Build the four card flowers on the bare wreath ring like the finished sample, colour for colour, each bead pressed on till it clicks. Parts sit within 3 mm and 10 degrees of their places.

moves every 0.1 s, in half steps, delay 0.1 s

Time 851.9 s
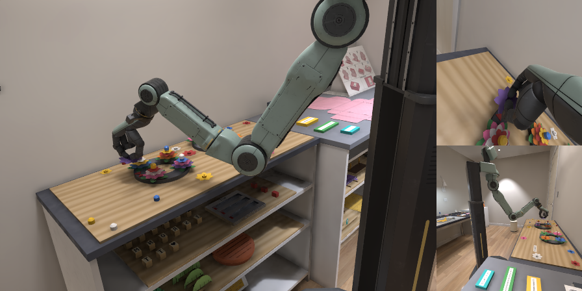C521 R426606501499600500414499551002t522540629i524569631m508553576r487551568e522594464

R586500571
R586500571
R585500573
R584500571499498498500
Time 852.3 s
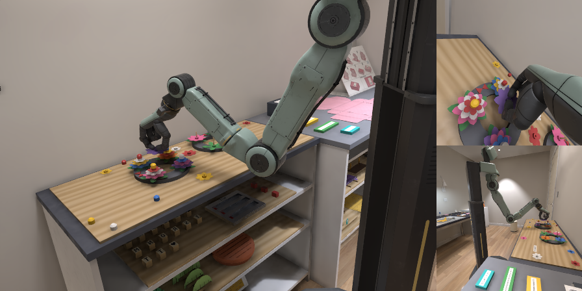C521 R445606517499600500414499550002t522540629i524569631m508553576r487551568e533598469

R584502571
R585502573
R585500573502500499500
R584500571
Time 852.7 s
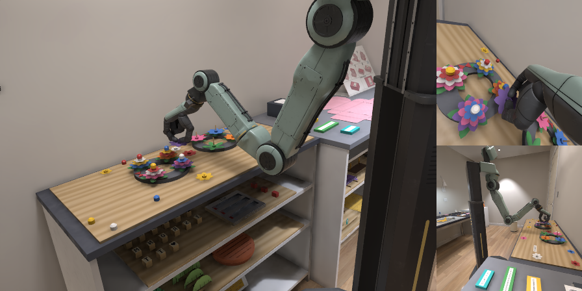C521 R464606533499600500413500549002t522540629i524569631m508553576r487551568e541600474

R584500571
R584502571500498500500
R581504570
R571508560
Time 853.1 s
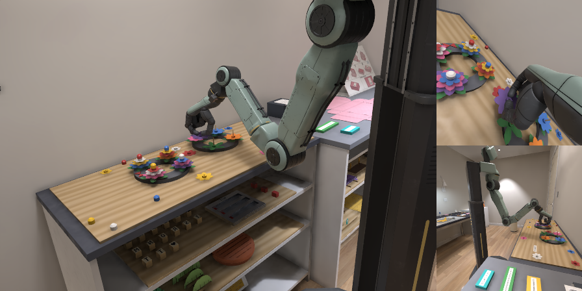C521 R482607549499600500412499548002t522540629i524569631m508553576r487551568e549600480

R551516542500500497500
R529516524
hold
hold
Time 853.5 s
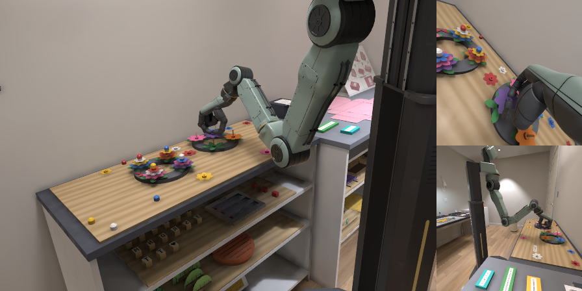C521 R492610557500600500412500548002t522540629i524569631m508553576r487551568e553600483

hold
hold
R500502500500502500500
R500506500500504500500
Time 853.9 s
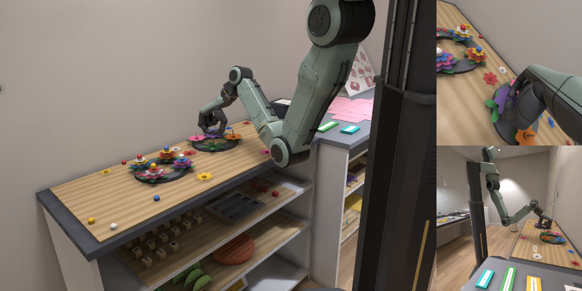C521 R492610557500600500413500548002t522540629i524569631m508553576r487551568e553600483

R500508500500506500500
R500510500
R500510500
R500510500
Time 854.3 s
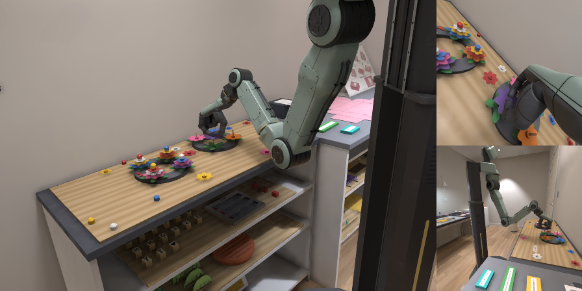C521 R492611557500600500414500551002t522540629i524569631m508553576r487551568e553600482

R500510500
R500512500
R500512500
R500510500
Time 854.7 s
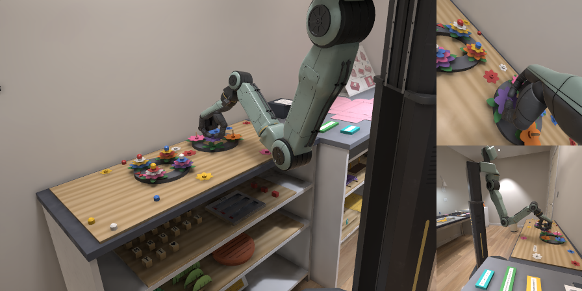C521 R492614557500600500414500551002t522540629i524569631m508553576r487551568e554601481

R500510500
R500510500
R500510500
R500512500
